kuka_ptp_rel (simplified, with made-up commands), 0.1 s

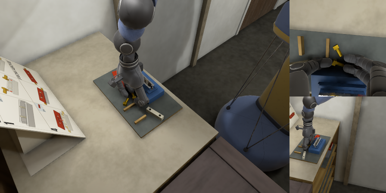R joints 110 22 -127 89 -61 18 -129, 862 -131 810, 1 0 -100, 26 -97 0, 29, tips 0 -26 158, 15 25 159, -15 26 159. Torso joints 584. Base. Camera 998 319 1422, -23 -57 -79, -91 41 -2

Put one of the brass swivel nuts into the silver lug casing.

GRIP(25.4)
SET_thumb({thumb_x 0.0, thumb_y 1.1, thumb_z 0.2})
